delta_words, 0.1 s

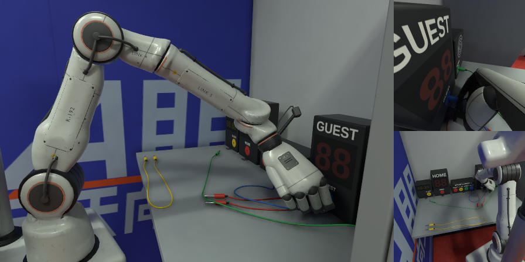R 316 339 617, 47 85 25, 23 16 -96, 0, tips 23 55 153, 26 76 155, 9 62 97, -14 57 87, -30 57 78. Base. Camera 363, 0 22 98, 100 0 0

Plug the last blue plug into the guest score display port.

R right 10 up 2 away 6 ccw 1 open 1t505522488i505478485m500500496r500501496l500501497
